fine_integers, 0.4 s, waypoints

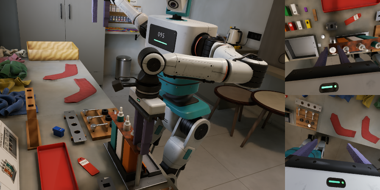R 330 -283 1194, 0 0 -100, 0 -100 0, 128. L 493 411 943, 0 0 -100, -11 -99 0, 40. Base. Camera 845 884 1362, -53 -75 -40, -84 54 10
32981,-28252,119392,31414,-4,2,12800,49273,41059,94251,-31320,1738,-27,3995,0,0,0

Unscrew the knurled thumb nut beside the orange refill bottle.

33018,-28273,119379,31414,-5,-1,12800,49052,41053,94257,-31379,1600,-66,3995,0,1,3
